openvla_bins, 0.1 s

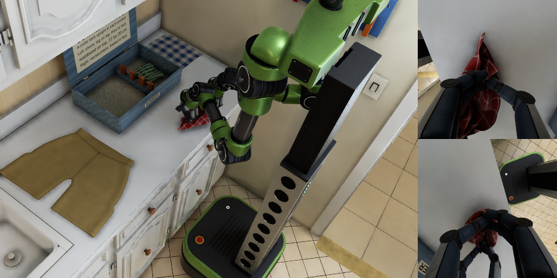R 12 -152 2039, -17 65 74, 64 64 -43, 0, tips 0 -5 142, 12 6 144, -12 6 145. L -97 -102 2023, -10 61 79, -73 -58 36, 0, tips 0 5 142, 12 -8 144, -12 -7 145. Base. Camera 1539, 15 -62 -77

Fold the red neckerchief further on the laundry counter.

128 128 128 128 128 128 1 128 128 128 128 128 128 128 128 128 129 128 124 128 126 125 0 128 128 128 128 128 128 128 128 128 128 128 128
